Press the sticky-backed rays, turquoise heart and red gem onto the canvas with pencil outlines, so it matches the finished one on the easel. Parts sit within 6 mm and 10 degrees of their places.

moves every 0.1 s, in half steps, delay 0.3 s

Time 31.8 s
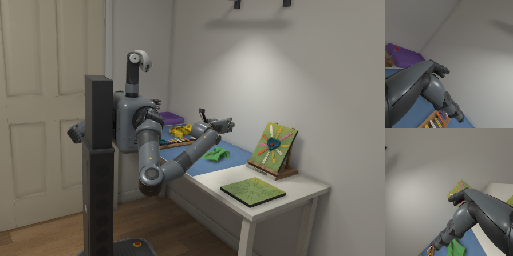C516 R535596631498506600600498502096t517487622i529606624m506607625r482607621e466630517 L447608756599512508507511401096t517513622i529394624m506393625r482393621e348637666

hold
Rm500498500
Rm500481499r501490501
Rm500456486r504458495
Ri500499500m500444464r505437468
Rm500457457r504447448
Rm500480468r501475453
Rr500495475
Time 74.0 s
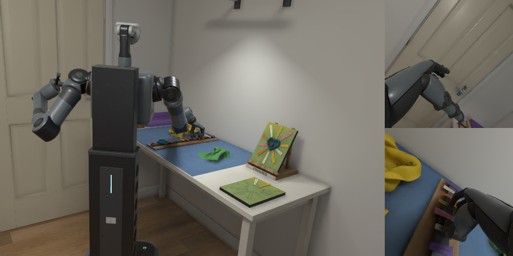C516 R516668782500600500589500545011t517527607i526565609m506544575r487540567e486619681 L313579713542512590590511457096t517513622i529394623m506393625r482393621e343608582

hold
Rt500501500i499495500
Rt500502500i499495500
Rt500503500
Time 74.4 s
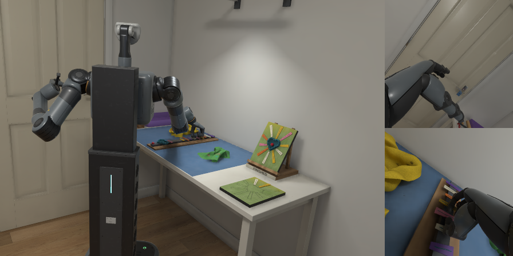C516 R516668782500600500589500545003t517532607i525559609m506544575r487540567e486619681 L313579713542512590590511457096t517513622i529394623m506393625r482393621e343608582

Rt500504501i499495500
Rt501501499i500498498
Rt501503498i500496497m500500498r500500498
Rm500500497r500500497
hold
Rm500500497r500500497
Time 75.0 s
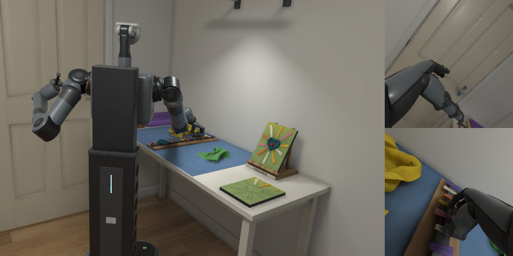C516 R516668782500600500589500545001t517533607i525556609m506544575r487540566e486619681 L313579713542512590590511457096t517513622i529394623m506393625r482393621e343608583

hold
Rt501504499m500500497r500500497
hold
R500500498t501506498i500494497m500500497r500500497
R500492498
R501482494500502500500i500493497m500500497r500501497
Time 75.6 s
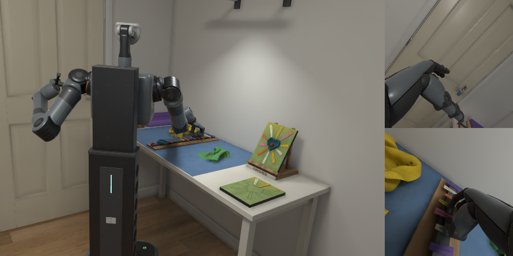C516 R516668782500600501589499545001t517533607i525556609m506544570r487540561e487619681 L313579713542512590590511457096t517513622i529394623m506393625r482393621e343608583

R506476488500506500500
R514474472504512499500t501507497m500500497
R526472453510518498500r500501499
R537474430520526496500
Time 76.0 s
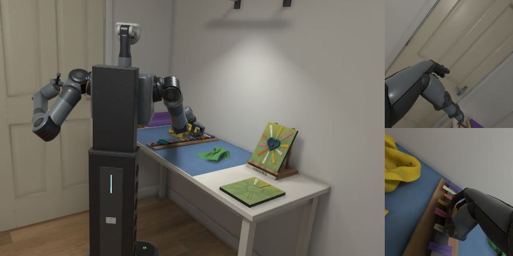C516 R516666781500600500590500544001t517533608i525556609m506544567r487541558e487620680 L313579713542512590590511457096t517513622i529394623m506393625r482393621e343608582

R548476411531534491500e513546405
R551480400542536486500m500501499r500501499
R555484397548536485500
R554486402549536483500
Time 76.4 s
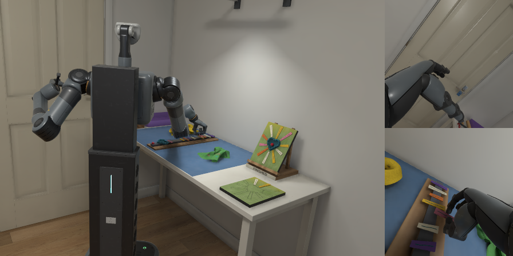C516 R523660770504599511596493529001t517533608i525555609m506544564r487542557e489627666 L313579713542512590590511457096t517513622i529394623m506393625r482393621e342608582

R556490401549536481500e495514386
R558494401545536484500e503504397
R563494398536536488500e511496411
R567494397525538492500e507494431
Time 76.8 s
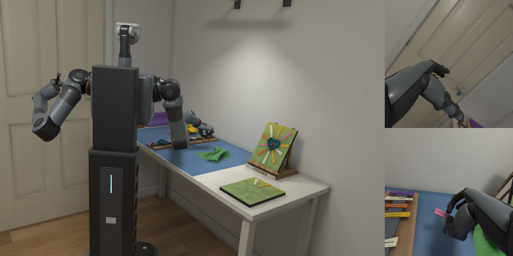C516 R536655749522589540597477496001t517533608i525555609m506545563r486543556e488633640 L313579713542512590590511457096t517513622i529394623m506393625r482393621e342608583

R569494396514540499500e497496451
R569494396505538505500e490498465
R569494396503538505500e493496471
R568496394503540503500e506492470
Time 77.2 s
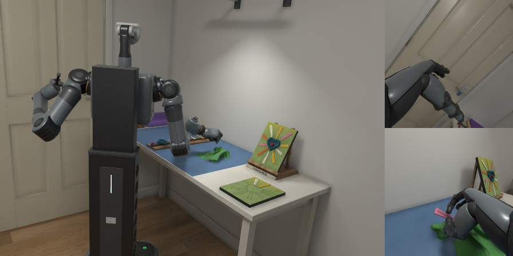C516 R551653727542575551589474464001t517533608i525555609m506545563r486543556e489633624 L313579713542512590590511457096t517513622i529394623m506393625r482393621e342608583

R568498394503540503500e516490470
R566500393503538503500e512490473
R564500391503538503500e503492477
R562500392503538503500e498494482
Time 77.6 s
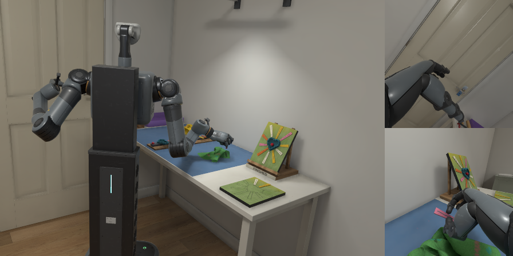C516 R566652704553575539576478439001t517533608i525555609m506545563r486543556e490631617 L313579713542512590590511457096t517513622i529394623m506393625r482393621e342608582

R559500390504538501500e496496484
R556504387504538501500e498496484
R554506383504538501500e501496485
R550506384503538503500e504496489
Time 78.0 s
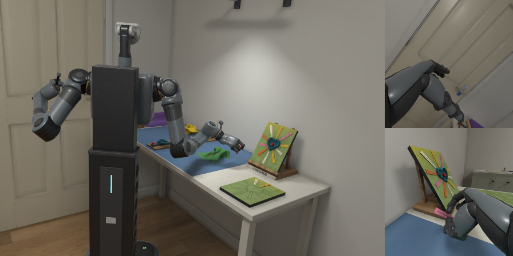C516 R579652680560576526557482420001t517533608i525555609m506545563r486543556e490629612 L313579713542512590590511457096t517513622i529394623m506393625r482393621e343608582

R545506383500536510500e511494493
R545504381499536523500e516498509
R542504386500534537500
R536508389500532547500
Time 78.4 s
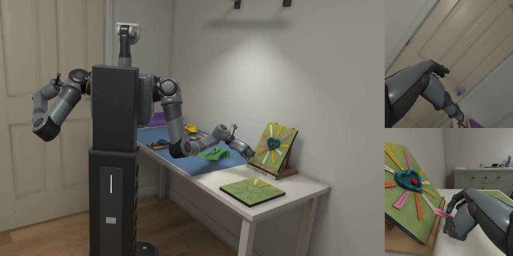C516 R591653654563577511533486407001t517533608i525555609m506545563r486543556e491628610 L313579713542512590590511457096t517513622i529394623m506393625r482393621e342608582

R533510390502532553500
R528512387506530554500e572472510
R523514384507530550500e572462500
R516516390507528541500
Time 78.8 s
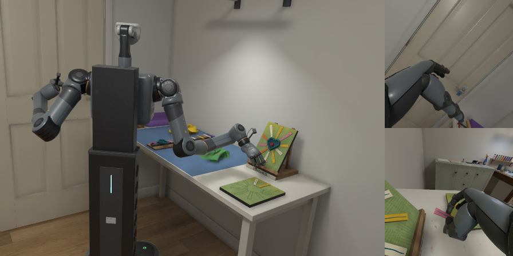C516 R598655629540592498512493401001t517533608i525555609m506545563r486543556e500626614 L313579713542512590590511457096t517513622i529394623m506393625r482393621e342608583

R511518403507524529500
R505520423504520518500
R501522442500514508500
R499520461498508502500
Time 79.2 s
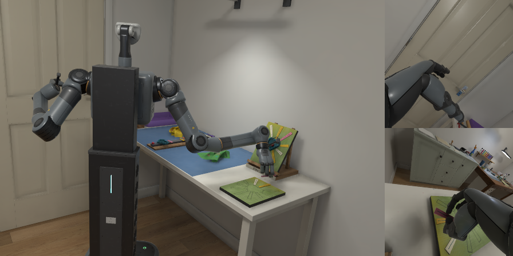C516 R601659605506600499492500400001t517533608i525555609m506545563r486543556e513619614 L313579713542512590590511457096t517513622i529394623m506393625r482393621e343608583

R499516480
R501508494
hold
hold
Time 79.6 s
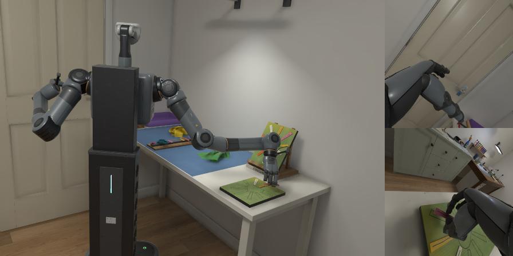C516 R601663594500600500483500402001t517533608i525555609m506545563r486543556e516617613 L313579713542512590590511457096t517513622i529394623m506393625r482393621e343608583

R500500500500502500500
hold
hold
hold
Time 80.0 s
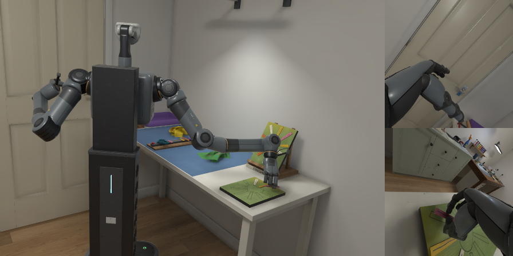C516 R601664594500600500483500402001t517533608i525555609m506545563r486543556e516617613 L313579713542512590590511457096t517513622i529394623m506393625r482393621e343608582

hold
R500498502
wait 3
R500514502
R500528502
R500526502
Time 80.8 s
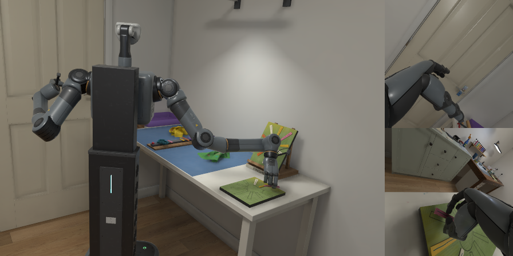C516 R601664594500600500482500402001t517533608i525555609m506545563r486543556e516617613 L313579713542512590590511457096t517513622i529394623m506393625r482393621e343608582

R500516502
R500512500
R500510498t501505498i500496498
R500506500t500502499i500498499
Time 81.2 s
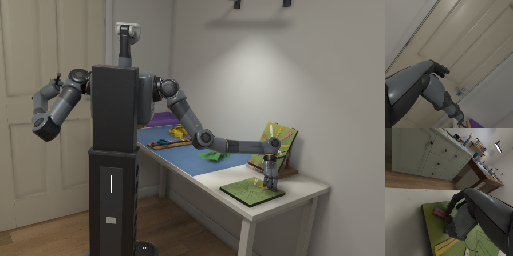C516 R602669594500600500482500402001t517533608i525555609m506545563r486543556e516617614 L313579713542512590590511457096t517513622i529394623m506393625r482393621e343608582

Rt500499500i500501500
Ri500502500
Rt500497500i500503500
Ri500503500
Rt500494501i501507500m500500502r500499502
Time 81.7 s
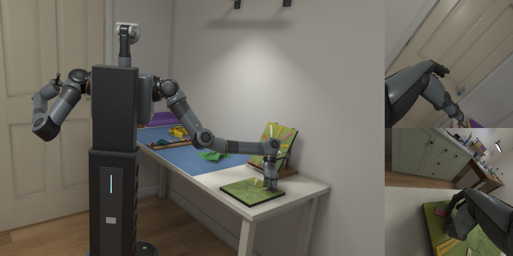C516 R602670594500600500482500402002t517532607i525556609m506545563r486543556e516617615 L313579713542512590590511457096t517513622i529394623m506393625r482393621e343608582

Rt500494501i501508501m500499506r500499505
Ri501508501m500498507r500499505
Rt500496501m500499507r500499505
Rt500499500i500501500m500500507r500499507
Rt501502499i500496499m500501504r500499504
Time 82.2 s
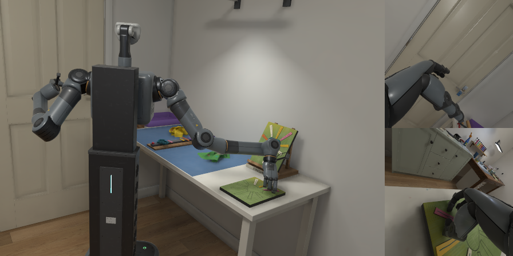C516 R602670594500600500482500402010t517527607i525564609m506544568r487542560e516617615 L313579713542512590590511457096t517513622i529394623m506393625r482393621e343608582

Rt501505499i500494498m500500499r500499500
Rt501506499i500493498r500500497
R500500500t500505499m500500497
R500490500t500504499m500500497r500500497
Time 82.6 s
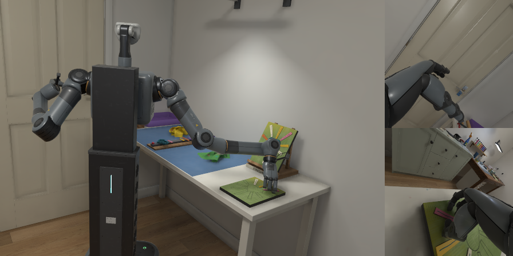C516 R602670594500600500482500402008t518528606i525562608m506544574r487540565e516617615 L313579713542512590590511457096t517513622i529394623m506393625r482393621e343608582

R500482500t499496501i500500502m500500503r500500504
R500486498i500498503m500500504
R500494498500502500500
Ri500496501
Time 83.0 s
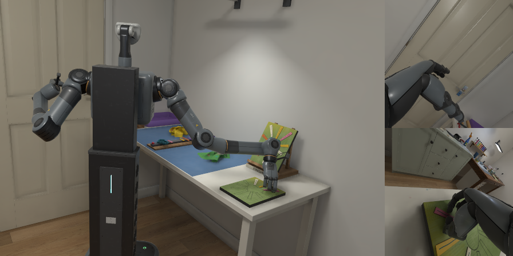C516 R602668594500600500482500402002t518533606i525558607m506543571r487540562e516617614 L313579713542512590590511457096t517513622i529394623m506393625r482393621e343608582

R500500502t500499501i499495500
Ri500499499
Rt501503500i500497498m500500499r500500499
Rt500502500i500497500m500500501r500499500
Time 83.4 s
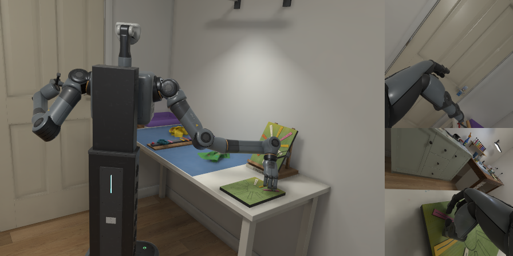C516 R602668594500600500481500402005t517528607i525554609m506544575r487540567e516617614 L313579713542512590590511457096t517513622i529394623m506393625r482393621e343608582

Rt500505500
Rt500506500m500500501
Rt500506500
Rt500506500r500501500
Rt500505500
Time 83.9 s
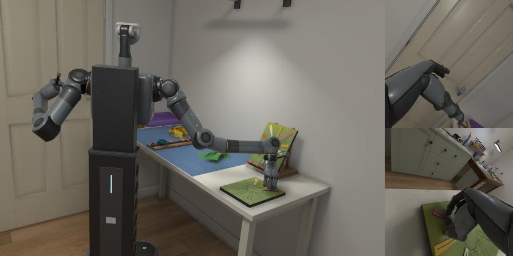C516 R602668594500600500481500402000t517531608i524550609m506544575r487540567e516617614 L313579713542512590590511457096t517513622i529394623m506393625r482393621e343608582

R498504502t500505500
R497508505t500505500
R499518504t500501499i500498499
R500522502t501502498i500497498m500500497r500500498
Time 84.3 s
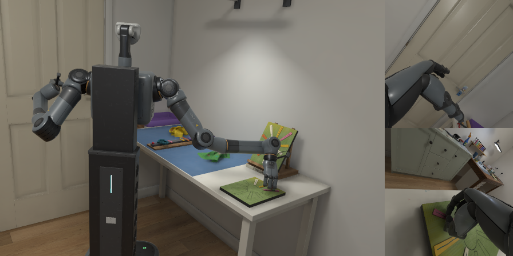C516 R602668594500600500481500402000t517537608i524550609m506544575r487540567e516617615 L313579713542512590590511457096t517513622i529394623m506393625r482393621e343608582

R498520500t501502499i500496498r500500497
Rt501505498i499495497m500500497
R500518500t501506498m500500497r500500497
Rm500500497r500500497
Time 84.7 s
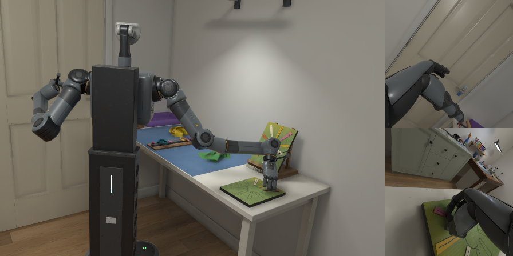C516 R601669595501600500481500402000t517539607i524550608m506544574r487541566e516617615 L312579713542512590590510457096t517513622i529394623m506393625r482393621e343607582

R498514500m500500497
R498502500m500500497r500500497
R498488500
R499478504500498502500t501500500i500500499m500499500r500500499
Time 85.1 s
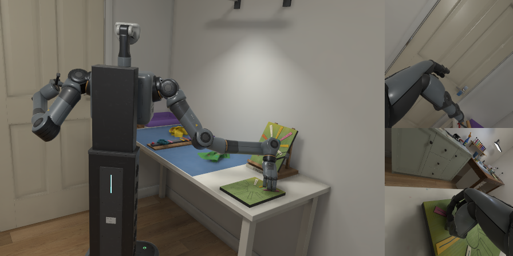C516 R601670595501600500481500402000t517540606i524549607m506544570r487541562e516617615 L312579713542512590590510457096t517513622i529394623m506393625r482393621e343608583

R497468513500496498500t501492501i501510501m500500504r500500504
R490462537499492494500t501487501i502516501m500500506r500500506e482510492
R484460563498486490500t500488501m500501506r500500506e470520494
R478460591495478477500e451532499
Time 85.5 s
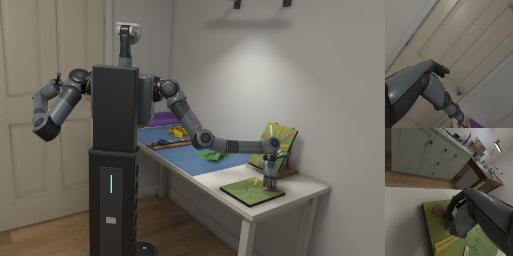C516 R601667596500600500482500402000t517540607i524550608m506543568r487541560e515618615 L313579713542512590590511457096t517513622i529394623m506393625r482393621e343608582

R472462611492474465500e434540500
R467468618492472455500i500501500e426538498
R465474617494472448500e425530494
R464478615496470446500e428522492
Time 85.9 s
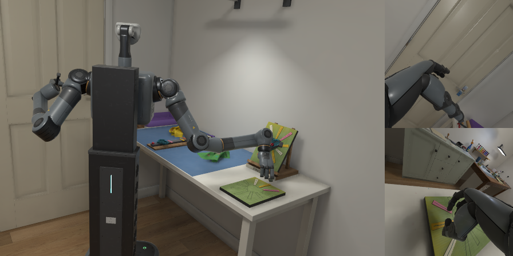C516 R598658611514599498495498400011t517527608i526565609m506544575r487540566e505624614 L313579713542512590590511457096t517513622i529394623m506393625r482393621e343608582

R467484616499470449500e439516491
R466486621502468456500e457510493
R464486623503466467500e488498484
R464488621500466482500e510496492
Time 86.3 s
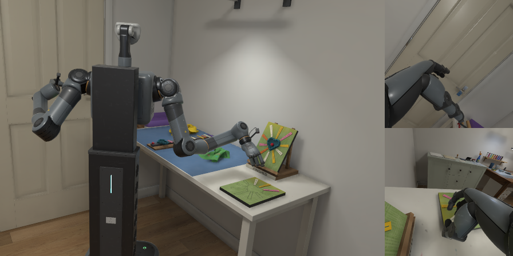C516 R592652635549587499514492401012t517527608i526566609m506544575r487541567e491629612 L313579713542512590590511457096t517513622i529394623m506393625r482393621e343607582

R464488623499464494500e515500511
R465488625498462498500e507508529
R462490623498462498500
R458492622498464498500
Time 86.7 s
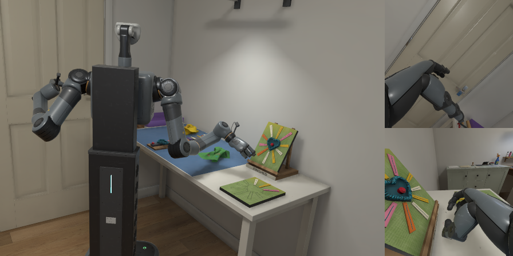C516 R585648662564575514535488407012t517527608i526566609m506544575r487541567e490629612 L313579713542512590590511457096t517513622i529394623m506393625r482393621e342608582

R455492619498464498500
R453496617497462497500e513502530
R449498618497460497500e517500529
R446500615495460495500e515500529
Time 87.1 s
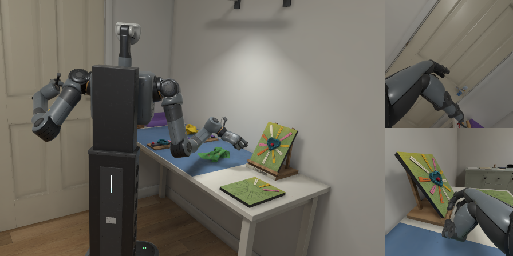C516 R576646689559575529558485420012t517527608i526566609m506544575r487541567e491631620 L313579713542512590590511457096t517513622i529394623m506393625r482393621e342608582

R441502612495460495500e511500532
R436504609497462495500e511500532
R434506607495462495500
R431506604487460499500
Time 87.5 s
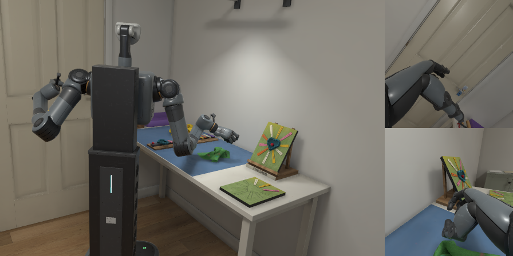C516 R565646715551575542578481441012t517527608i526566609m506544575r487541567e494631627 L313579713542512590590511457096t517513622i529394623m506393625r482393621e343607582

R431508602479462507500
R430508598466462514500e509494576
R430508592457464518500e510488588
R432510587451464521500e502482598
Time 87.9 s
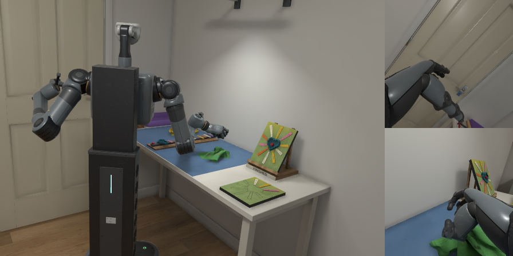C516 R550647738538578550591476467012t517527608i526566609m506544575r487541567e496631638 L313579713542512590590511457096t517513622i529394623m506393625r482393621e343608582

R427514586450464522500e493474606
R420518584453464519500e486468604
R419522578456464516500
R425526566468468511500
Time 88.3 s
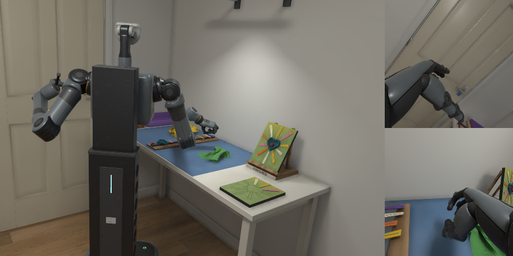C516 R534651758515594529599484500012t517527608i526566609m506544575r487541567e496627659 L313579713542512590590511457096t517513622i529394623m506393625r482393621e342608582

R434530554479472507500
R451532538490478502500
R466530524496486501500
R482524512500492502500
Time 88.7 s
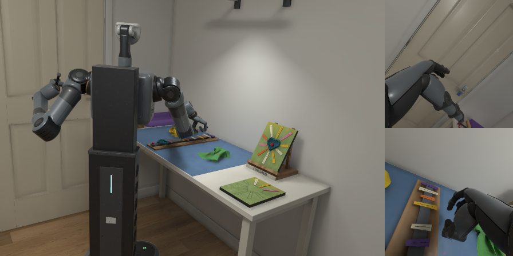C516 R516656773501600503596498528012t517527608i526566609m506544575r487541567e491621676 L313579713542512590590511457096t517513622i529394623m506393625r482393621e343607582

R495514505
R500506500500500500500
hold
hold
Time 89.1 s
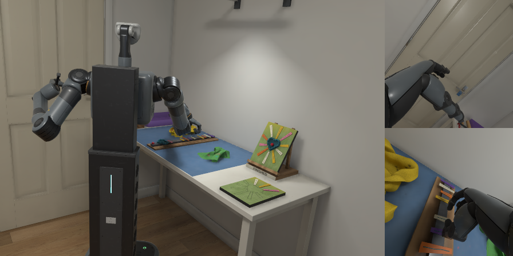C516 R509662777500600500593500537012t517527608i526566609m506544575r487541567e489620678 L313579713542512590590511457096t517513622i529394623m506393625r482393621e343607582

hold
R500512498
R500522498
R500524498
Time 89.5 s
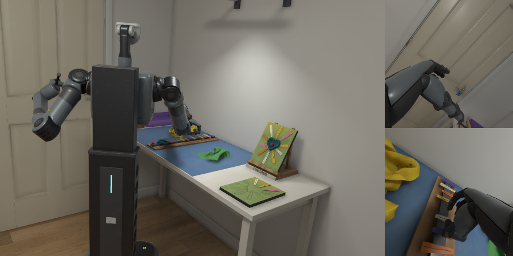C516 R509662777500600500593500537012t517527608i526566609m506544575r487541567e489620678 L313579713542512590590511457096t517513622i529394623m506393625r482393621e343607582

R500518500
R500514500
R500512500
hold
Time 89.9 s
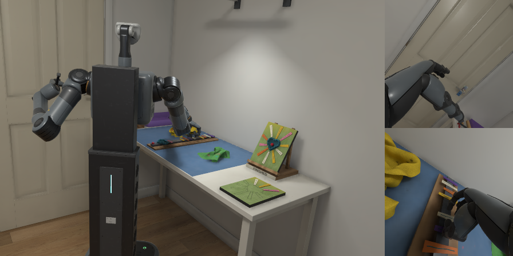C516 R509667777500600500593500537012t517527608i526566609m506544575r487541567e489621678 L313579713542512590590511457096t517513622i529394623m506393625r482393621e343607582

hold
Rt500502501i500497500
Rt500504501i499495500
hold
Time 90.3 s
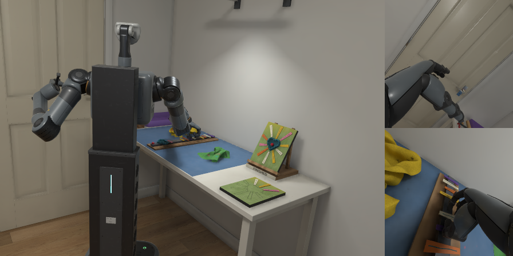C516 R509668777500600500593500537012t517527607i526566609m506544575r487541567e489621678 L313579713542512590590511457096t517513622i529394623m506393625r482393621e343607582

Rt500503500i499495500
Ri499495500
Rt500502500i499495500
Ri499495500
Rt500503501i500499500
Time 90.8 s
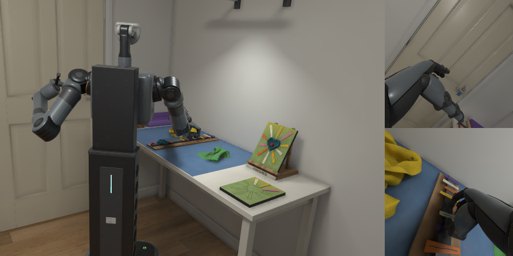C516 R509668777500600500593500537005t517531607i525560609m506544575r487541567e488621678 L313579713542512590590511457096t517513622i529394623m506393625r482393621e343607582

Rt500504500
Rt500504500
Rt501500499i500496498
Rt501501498i500494497m500500497r500500498
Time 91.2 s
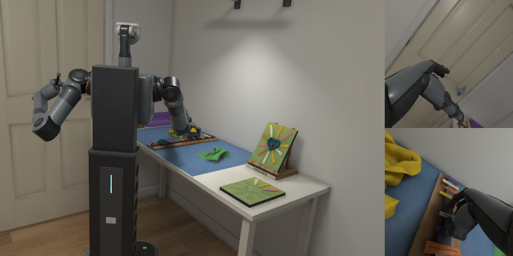C516 R509668777500600500593500537001t517533608i525557609m506544575r487541567e489621678 L313579713542512590590511457096t517513622i529394623m506393625r482393621e343607582

Rr500500497
Rt501503498m500500497
Rt501504499i500494498m500500497r500500497
Rt501505498i500494497m500500497r500500497
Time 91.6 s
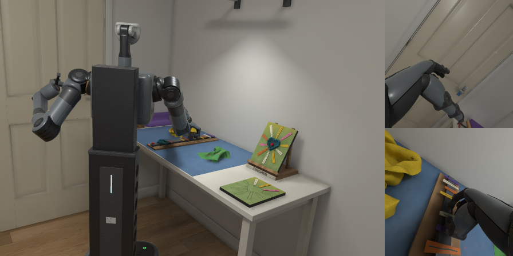C516 R510668777500600500593500537001t517533607i525557609m506544574r487541566e489621678 L313579713542512590590511457096t517513622i529394623m506393625r482393621e343607582

Rm500500497
Ri500493496m500500497r500500497
R498494498m500500497
R498484498m500500497r500501497
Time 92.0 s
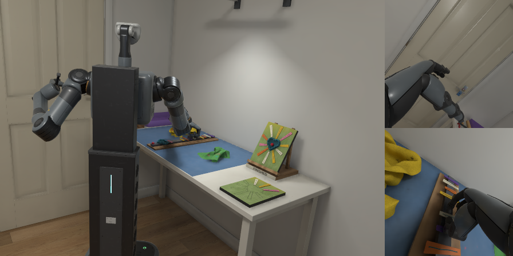C516 R510668777500600500593500537001t517533607i525557609m506544570r487541562e489621678 L313579713542512590590511457096t517513622i529394623m506393625r482393621e343607582

R500472498
R501462496t501506498m500500497r500501498
R500442490
R499420478502500500500
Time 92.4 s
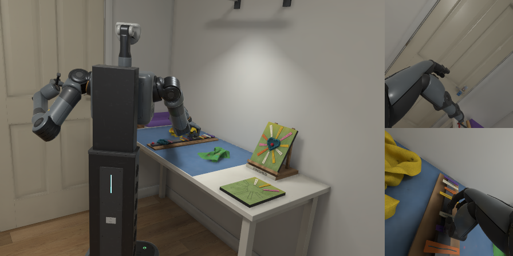C516 R509666777500600500593500537001t517533607i525556609m506544566r487541559e489621678 L313579713542512590590511457096t517513622i529394623m506393625r482393621e343607582

R502398454506502499500m500501499r500501499e522512470
R505386431512502497500
R513386413521502493500
R521396403528502489500
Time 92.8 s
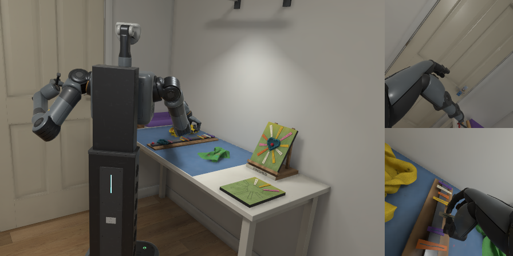C516 R509652774500600501593499537001t517533607i525556609m506544564r487542557e491622674 L313579713542512590590511457096t517513622i529394623m506393625r482393621e343608582

R534408396538504485500
R546420393543504480500e533522374
R558430393543504474500e535510357
R569440396540506470500e530496352
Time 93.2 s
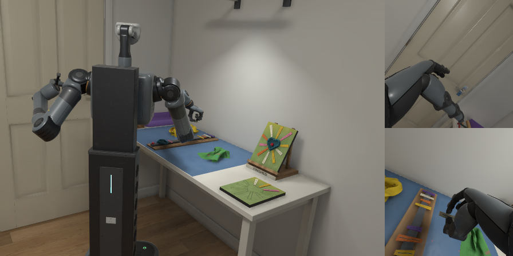C516 R513628756506598520593487534002t517533607i525556609m506545563r486543557e496628656 L313579713542512590590511457096t517513622i529394623m506393625r482393621e342608582

R578446398532508468500e523482357
R587452402520510469500e518472371
R596460409504510474500e515466394
R604468409493512479500e513464413
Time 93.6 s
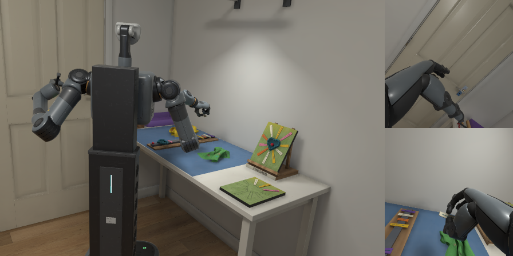C516 R528612734526584547589460521002t517533608i525556609m506545563r486543557e503628626 L313579713542512590590511457096t517513622i529394623m506393625r482393621e342608583

R607474412488514482500e510466426
R608478414486514485500e506466435
R610482414486514485500e502466438
R611488411487514487500e497466441
